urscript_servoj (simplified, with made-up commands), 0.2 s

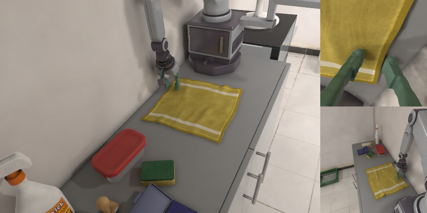R joints 12 60 124 -21 12 5, 266 -74 846, -27 -2 -96, 6 -100 0, 31. Camera 959 387 1434, -61 -47 -64, -53 84 -11
servoj([0.2133, 1.0419, 2.1591, -0.3583, 0.2133, 0.0922])
rq_move(176)

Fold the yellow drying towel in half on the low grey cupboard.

servoj([0.2134, 1.0633, 2.1489, -0.3787, 0.2021, 0.1128])
